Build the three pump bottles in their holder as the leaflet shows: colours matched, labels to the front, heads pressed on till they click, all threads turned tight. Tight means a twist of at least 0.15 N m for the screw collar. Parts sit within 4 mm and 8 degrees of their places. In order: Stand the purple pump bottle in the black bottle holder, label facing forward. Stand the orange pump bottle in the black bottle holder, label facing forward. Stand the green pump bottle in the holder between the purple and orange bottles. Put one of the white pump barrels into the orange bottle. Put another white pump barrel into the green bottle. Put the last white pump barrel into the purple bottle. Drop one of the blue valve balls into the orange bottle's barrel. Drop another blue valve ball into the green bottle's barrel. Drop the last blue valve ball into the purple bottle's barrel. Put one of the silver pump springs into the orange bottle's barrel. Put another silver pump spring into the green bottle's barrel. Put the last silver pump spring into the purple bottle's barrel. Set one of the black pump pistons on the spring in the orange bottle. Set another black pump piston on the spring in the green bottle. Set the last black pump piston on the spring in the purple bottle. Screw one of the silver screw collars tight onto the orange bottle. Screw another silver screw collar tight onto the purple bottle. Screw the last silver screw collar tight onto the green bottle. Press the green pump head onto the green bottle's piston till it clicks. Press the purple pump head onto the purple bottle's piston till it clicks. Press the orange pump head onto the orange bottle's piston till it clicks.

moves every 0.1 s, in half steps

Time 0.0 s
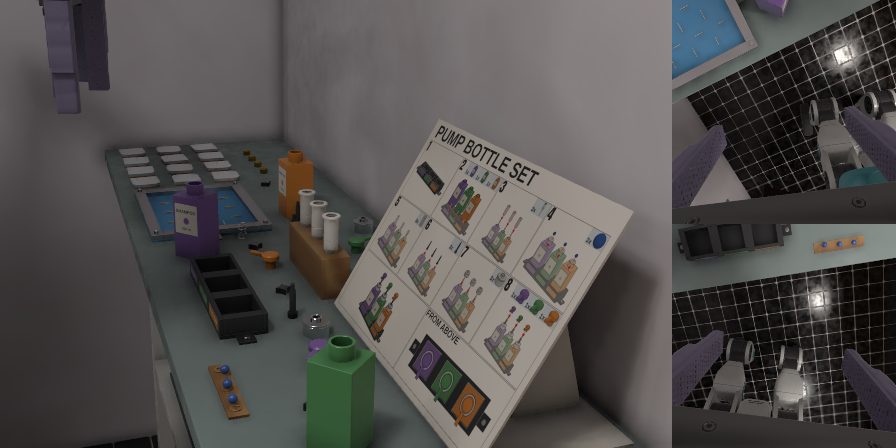C520 R428550487500600500504500400128e390496423 L399562571500600500504500400128e340500617

hold
B504500502
B514500506
B528500511
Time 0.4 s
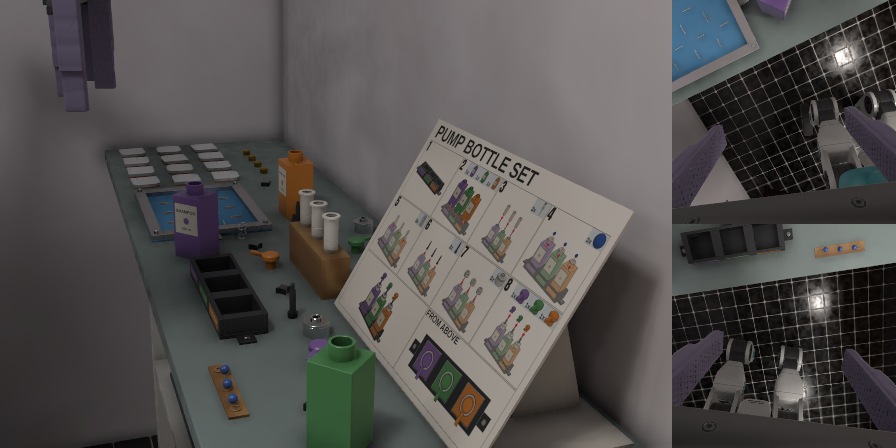C520 R432550488501600500505500400128e393496424 L402562572500600500505500400128e342500617

B541501515
B551501519
B557501522
B560501524
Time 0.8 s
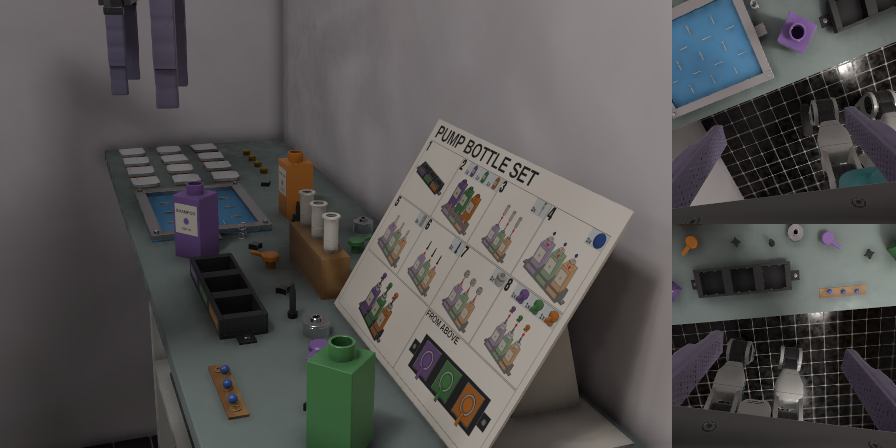C520 R455550497500600500511500401128e418496430 L421562578500600500511500401128e356500620

B560501524
R500500502 B556501522
B549501519
B539501516
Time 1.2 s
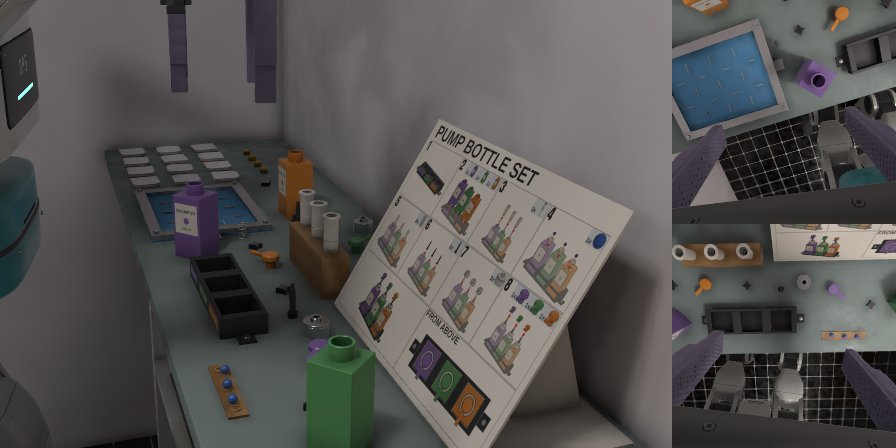C520 R479550507500600500517500402128e447496439 L439563586500600500517500402128e373500623

B527501511
B513500505
hold
R495498497
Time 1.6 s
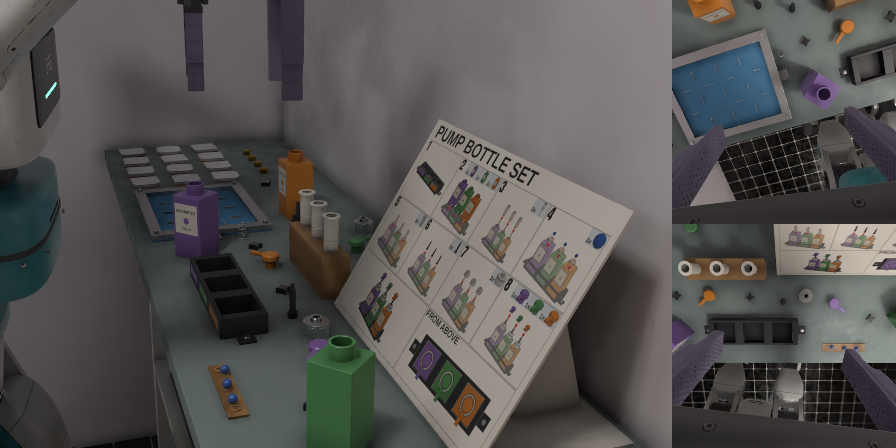C520 R484550510500600500519500402128e456496442 L443562588500600500519500402128e377500625

hold
hold
hold
hold
hold
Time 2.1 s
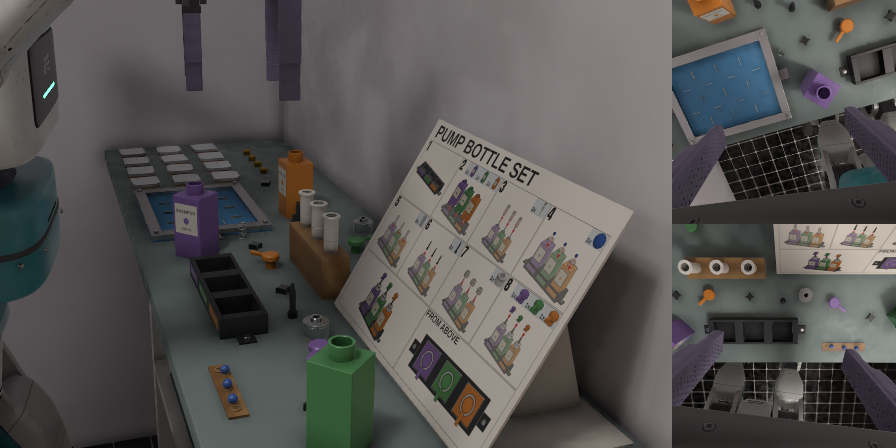C520 R484550510500600500519500402128e455496441 L442562588500600500519500402128e377500625

hold
L498500502500498500500
L497500507500494498500
L497498513498490498500
L494498518498488498500e481506506
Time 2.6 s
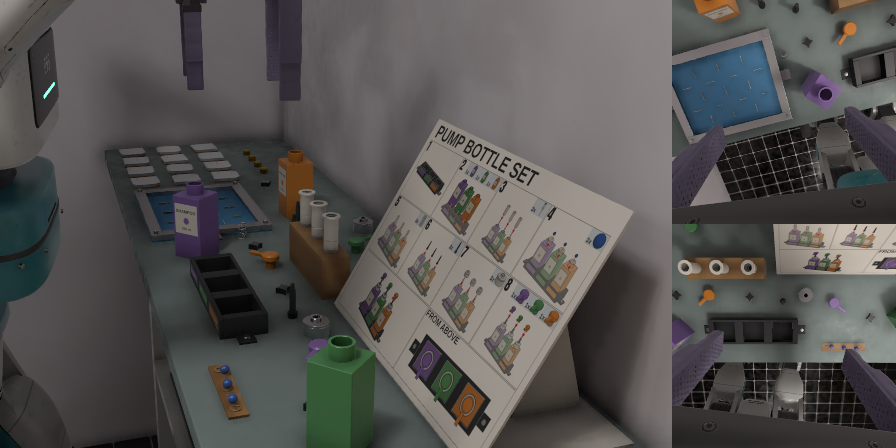C520 R484550510500600500519500402128e455496441 L442562590501600499523499403128e376501626

L492500520497486497500e475508505
L490500521495482497500e471514508
L489500525493478497500e470518511
L487500527493476495500e466522511
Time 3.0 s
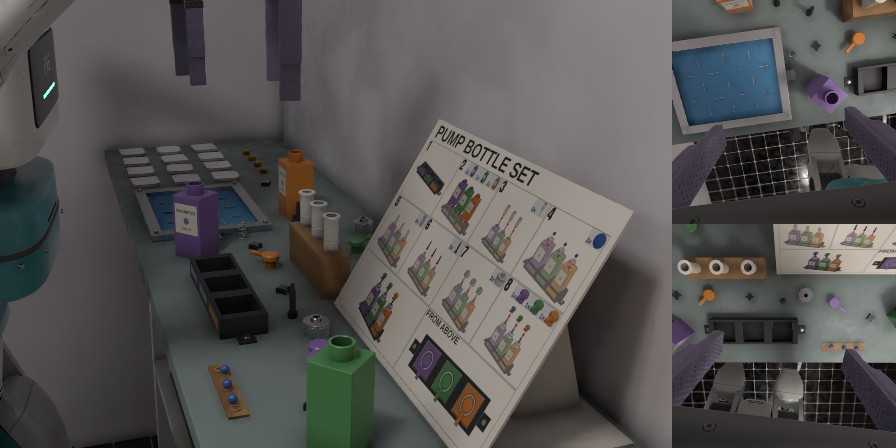C520 R484550510500600500519500402128e455496441 L440562594504600496536495407128e369504628

L487504525493476495500e464528514
L485508524491474496500e466532513
L487510523489472496500e466536515
L486512519487472497500e468542515
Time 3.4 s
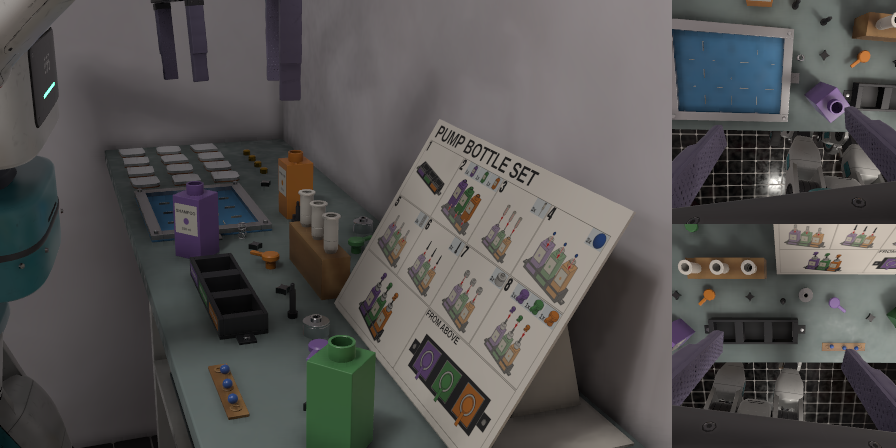C520 R484550510500600500519500402128e455495441 L437564600509599489554486417128e361512631

L487516515484474499500e473546516
L490520508484476499500e479548515
L494522501484476499500
L497522495482478500500
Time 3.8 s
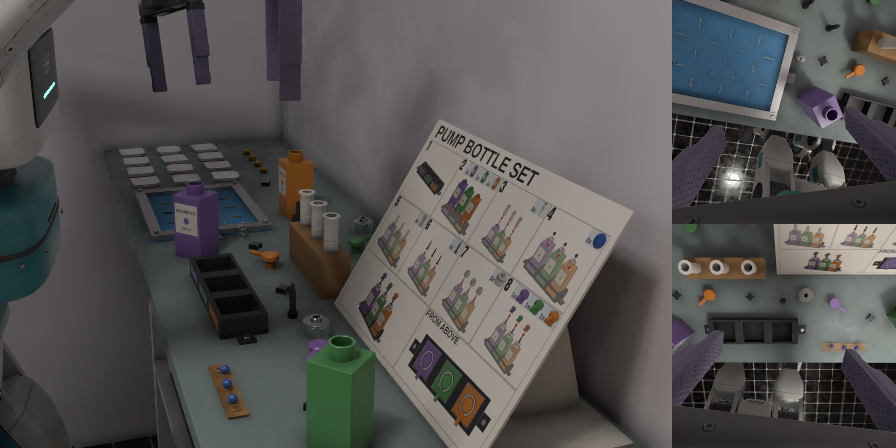C520 R484550510500600500519500402128e455496441 L435568602513597479568475431128e356523635

L499524488480480502500e499560516
L504524481480482504500e510560516
L509524474483486506500e515554515
L511524467485490505500e526554515
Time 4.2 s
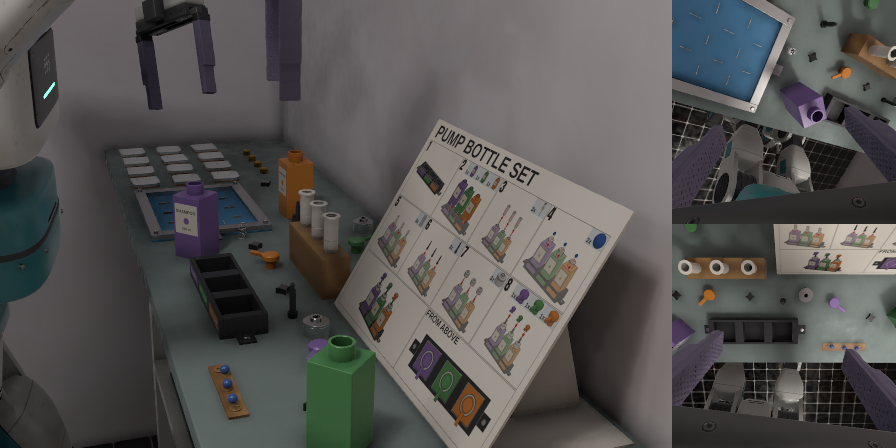C520 R484550510500600500519500402128e455496441 L436572598515593467577468444128e357536638

L512520461485492507500e536552515
L515516456487494507500e543544511
L516516452491498508500e549540508
Re500496500 L514512450493500508500e555528507
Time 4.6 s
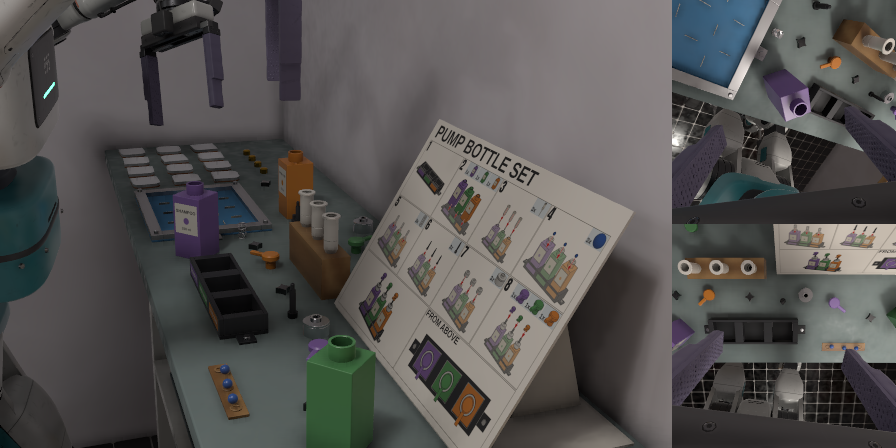C520 R484550510500600500519500402128e455495441 L439577588512590458581467452128e367546641

Re498498500 L514508452498500509500e554516503
L513506454502500508500e560508502
Re498498500 L511506455506502507500e559500498
Re498500502 L509506457508502509500e556490496
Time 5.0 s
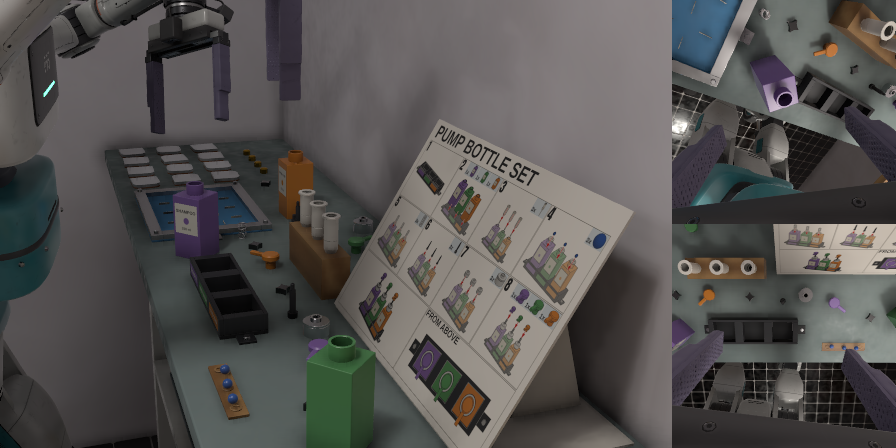C520 R484550510500600500519500402128e455495441 L442579578506591459583473451128e380548641

Re498502498 L507504464510502508500e556482494
L506502470513502505500e549476492
L505502474515500505500e547472490
L504502481517498504500e545470488
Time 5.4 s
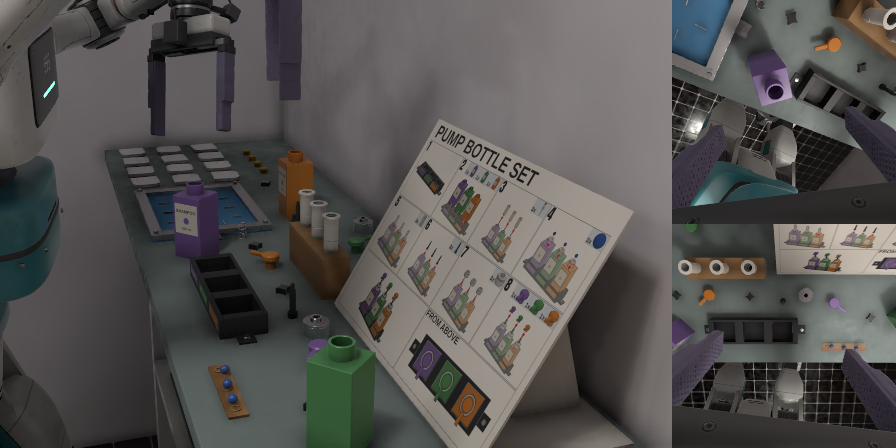C520 R484550510500600500519500402128e455495441 L443579571500595468584483448128e392543639

L503502485517498503500e538464486
L502502491519498502500e530460487
L501502496518496500500e526462486
L502500500516496501500e521462485
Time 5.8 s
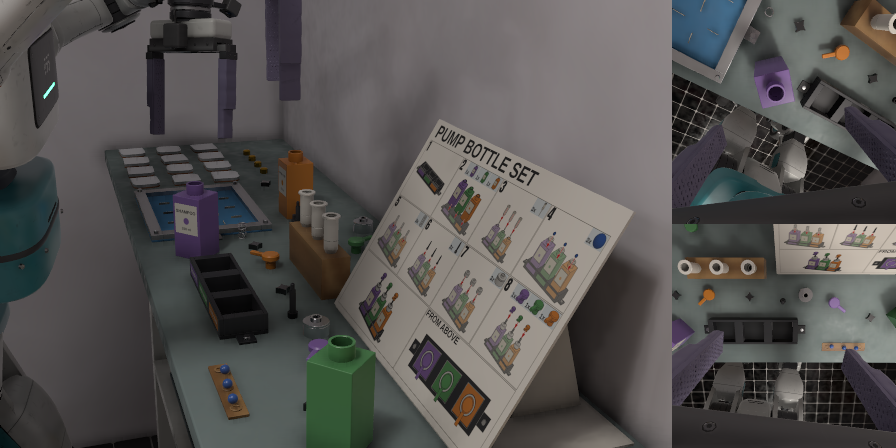C520 R484550510500600500519500402128e455495441 L444580568499598482585492449128e399535636

L500500502516496501500
L501498504516496499500e516470486
L501498504514496499500e508468490
L501498506510496500500
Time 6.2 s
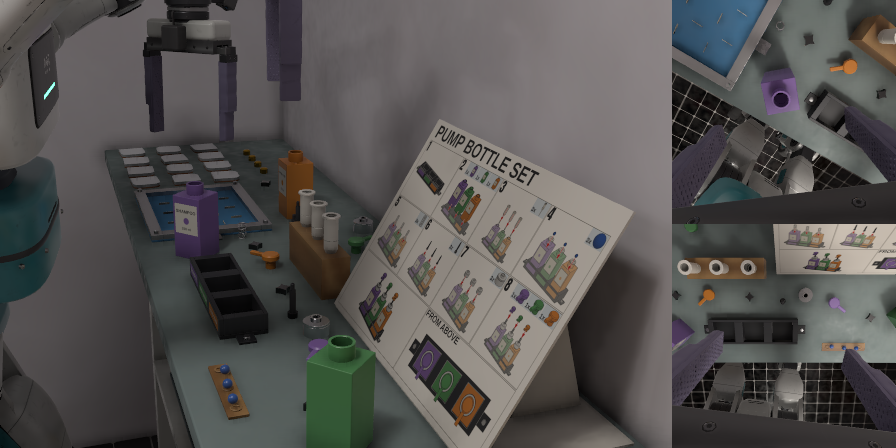C520 R484550510500600500519500402128e455495441 L444580569499600495587498451128e403528633

L501500506508496498500e503482493
L503500503508496498500
L500498502
hold
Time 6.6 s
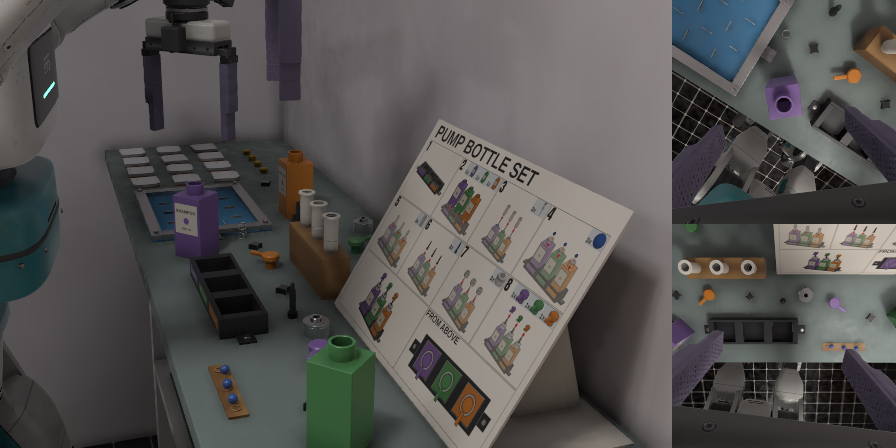C520 R484550510500600500519500402128e455495441 L444580570500600500588500453128e404525632

hold
hold
hold
L500522500500500500464
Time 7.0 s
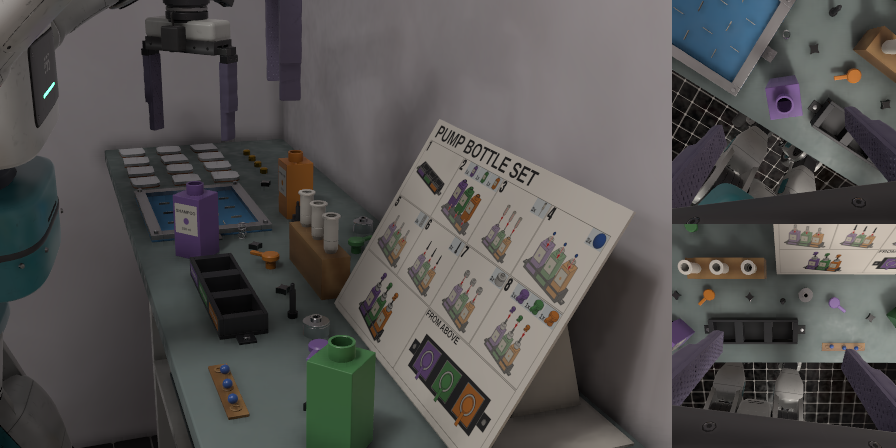C520 R484550510500600500519500402128e455495441 L444580570500600500588500453128e404525632

L500546500500500500460
L500562500500500500460e501518504
L500566500500500500460
L500554500500502500460
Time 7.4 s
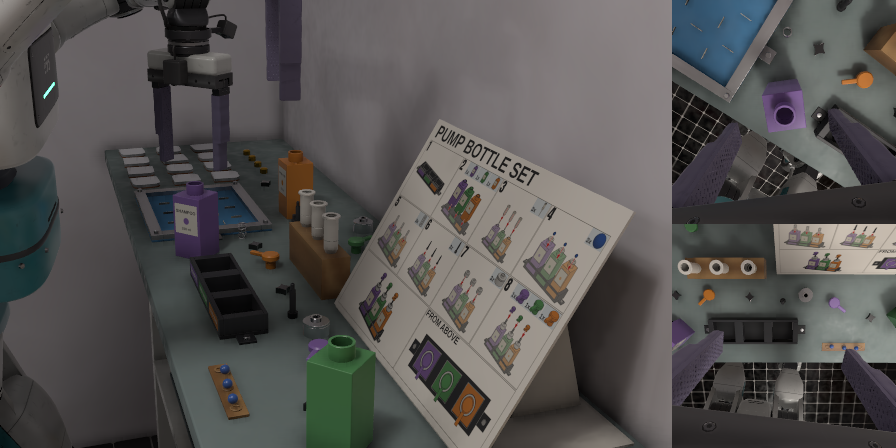C520 R484550510500600500519500402128e455495441 L444593570500600500588500453084e404529633

L500538500500502500474
L500520500
hold
L500500500
L500500500
L500502500
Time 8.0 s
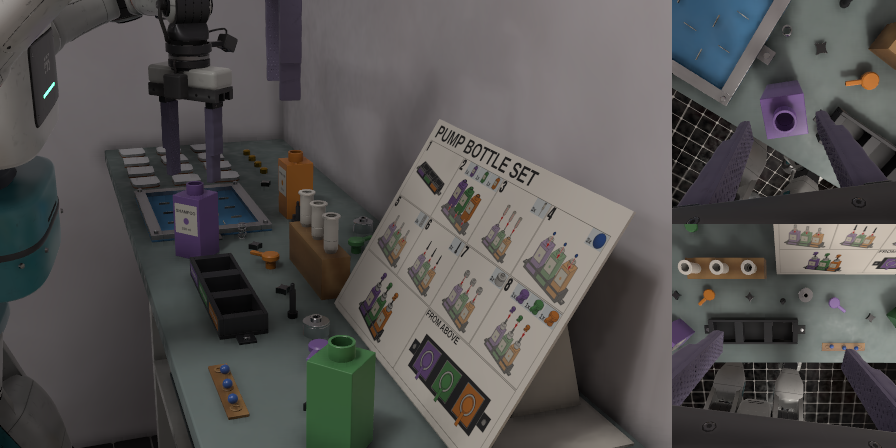C520 R484550510500600500519500402128e455495441 L444597570500600500588500452068e404532634

L502514500500498500500
L502528500
L500538500
L500540500
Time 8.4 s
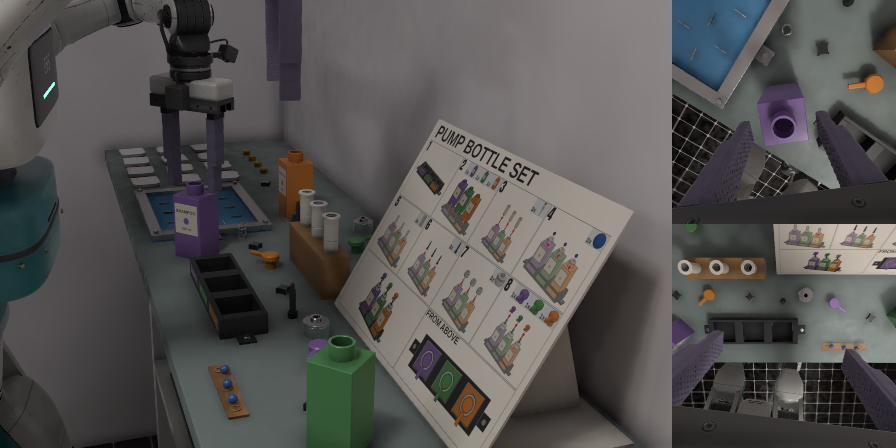C520 R484550510500600500519500402128e455495441 L444603570500600500588500453068e405534634

L500534502
L500526502
L500516500
hold
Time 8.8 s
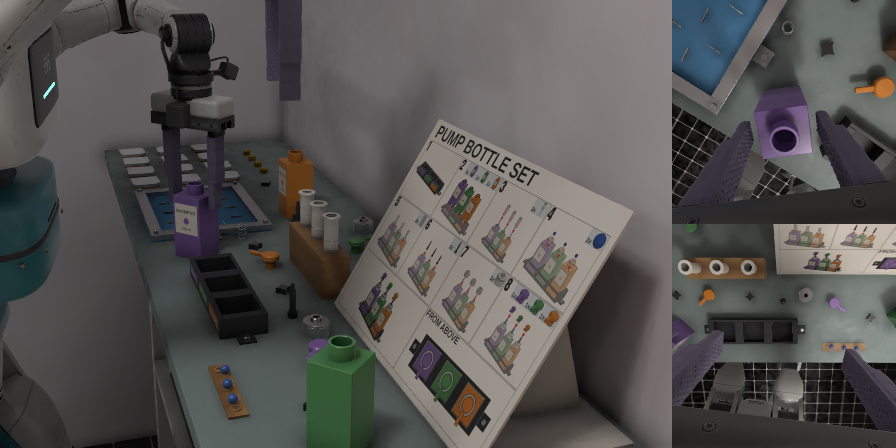C520 R484550510500600500519500402128e455495441 L444609570500600500588500453068e405536634

hold
L500498500500500498477
hold
hold
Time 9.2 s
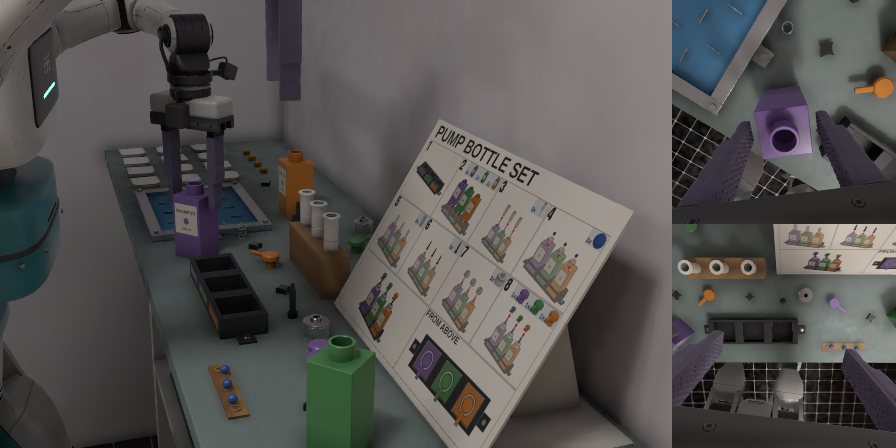C520 R484550510500600500519500402128e455495441 L444608570500600500588500453068e405536634

hold
hold
hold
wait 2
L501474496500510500500
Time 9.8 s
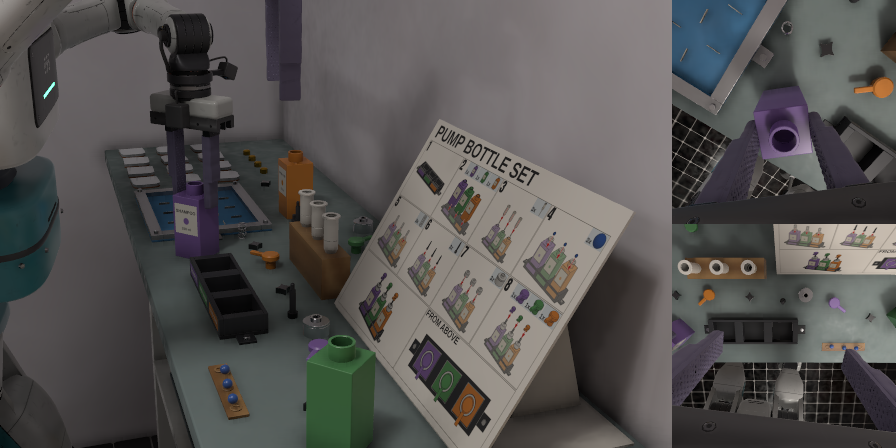C520 R484550510500600500519500402128e455495441 L444608570500600500588500452051e405536634

L505450487500522500500e510470490
L513440465502536502500
L522442442502548502500
L529458426500556500500
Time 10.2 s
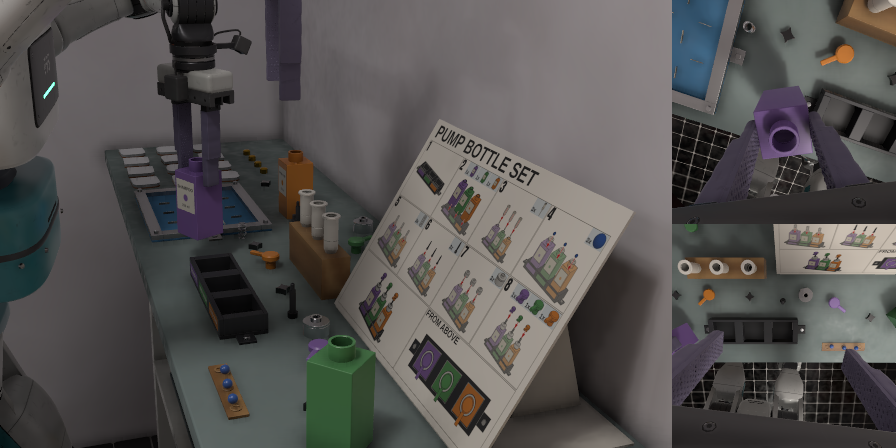C520 R484550510500600500519500402128e455495441 L448595561500600501569501428051e413529629

L533476417498556500500
L532494418498552500500
L529508424500546500500e563496442
L521520446500532498500e542498456
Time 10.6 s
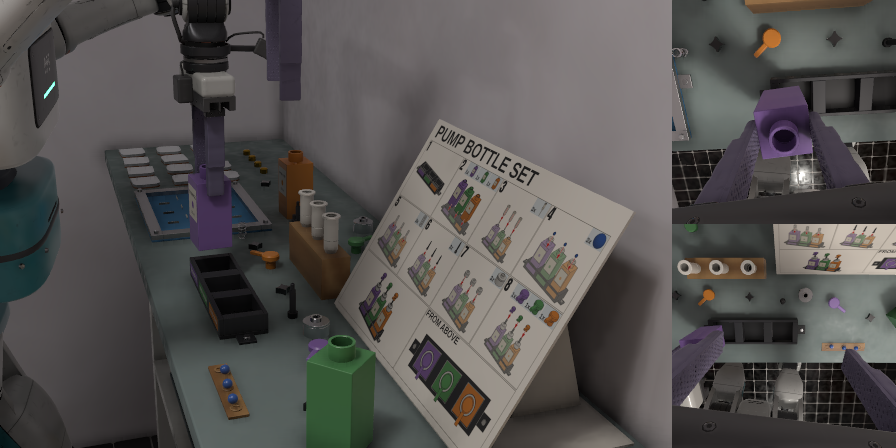C520 R484550510500600500519500402128e455495441 L455595544499600501538501407051e429526615

L511524467498518498500
L505520487498508498500
L502512498
L500504500500500500500
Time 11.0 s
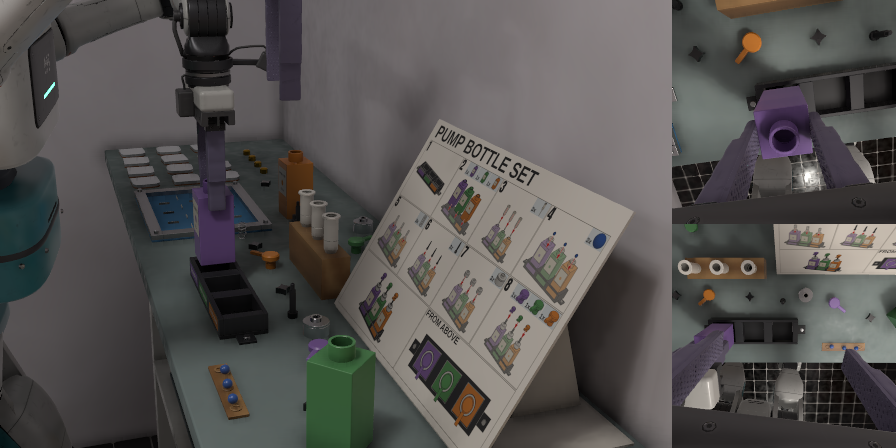C520 R484550510500600500519500402128e455495441 L456599541500600500532500405051e432528612

hold
hold
hold
L500506500
L500510500
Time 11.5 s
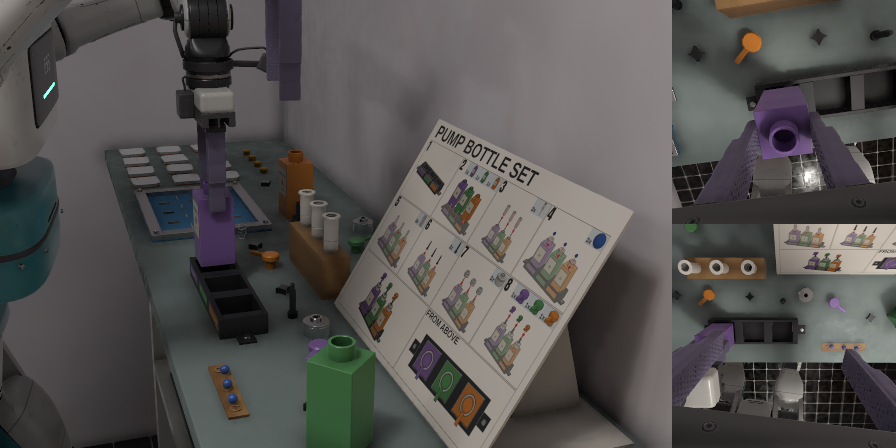C520 R484550510500600500519500402128e455495441 L456599541500600500533500405051e432528612

L500514500
L500516500
L500510500
hold
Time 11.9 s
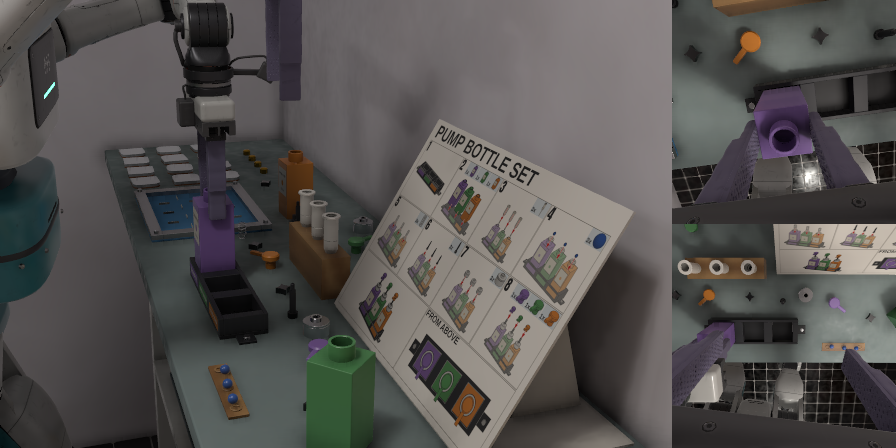C520 R484550510500600500519500402128e455495441 L456602541500600500533500405051e433529612

hold
L500510500
L500522500
L500526500
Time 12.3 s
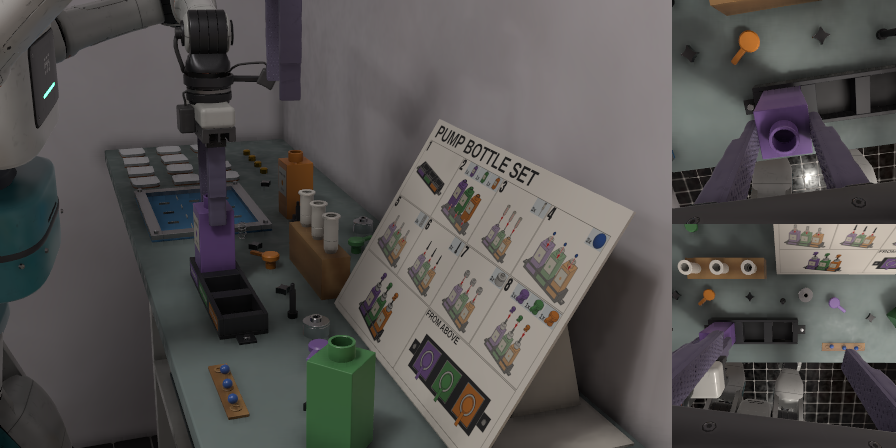C520 R484550510500600500519500402128e455495441 L456605541500600500533500405051e433531612

L500522500500500500510
L500512500500500500508
hold
hold
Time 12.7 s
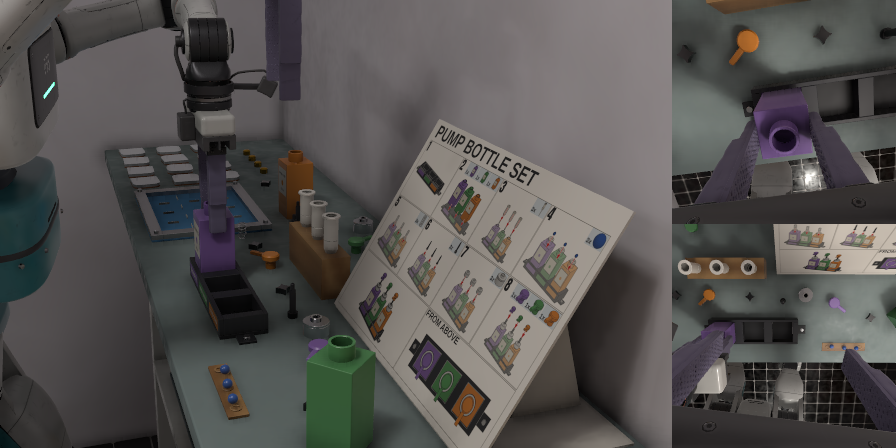C520 R484550510500600500519500402128e455495441 L456607541500600500533500405051e434532612

hold
hold
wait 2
R499492476 L500470500
R497484449 L501442506
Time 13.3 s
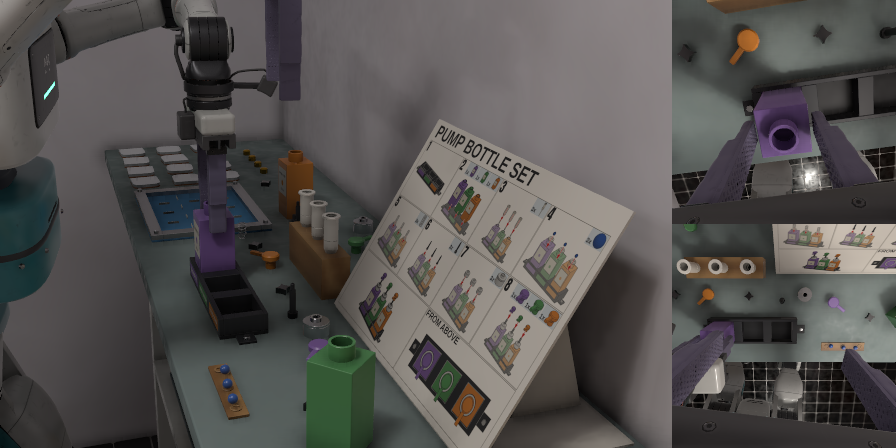C520 R484550508500600500519500402128e455495440 L456605541500600500533500405059e433531612

R494488426 L510436527
R493500411 L518444554500500500503
R494510405 L524460577e454490543
R494514405 L529476590500500500505
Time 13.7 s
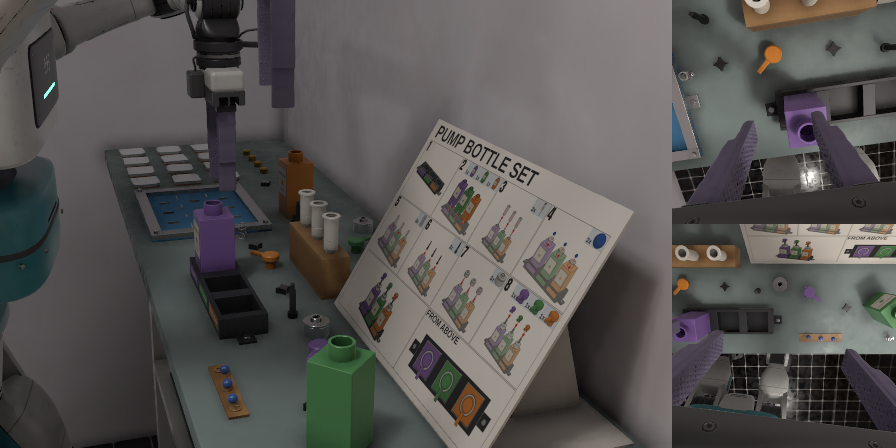C520 R483549489500600501519501402128e452497422 L459593551500600500533500405059e426527619

R494520405 L530484594
R495524407e476528423 L531488596502500502507
R496530413e473528430 L531490596
R496534425e477532439 L531492598502500500500
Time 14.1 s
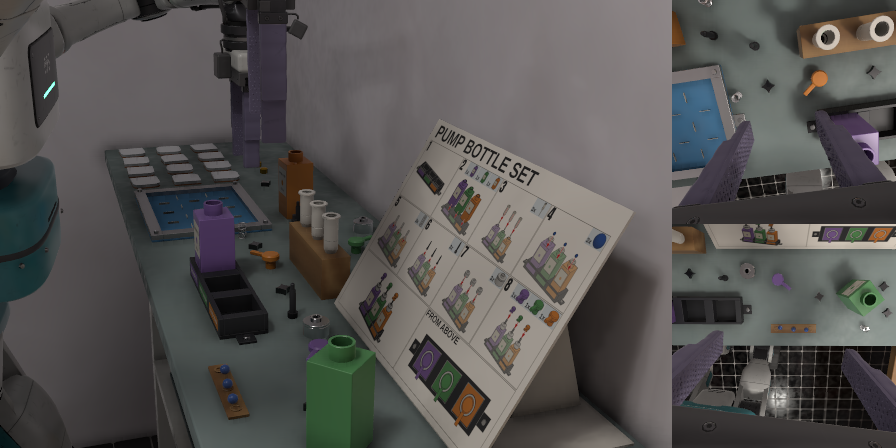C520 R482555469500600501519501402128e447503404 L466590572500600500532500405067e415530628

R497534447 L531494598
R498530470 L531498596
R499520488 L533500595
L533502595
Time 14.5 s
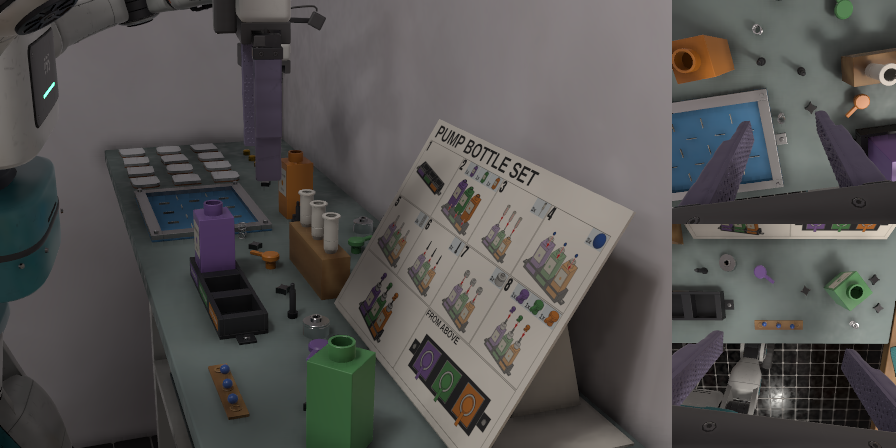C520 R481561461500600501519500402128e445509397 L473589594500600500532500405067e409533632

R500500500 L531506598e487502507
L531510596
L529516588
L527526578
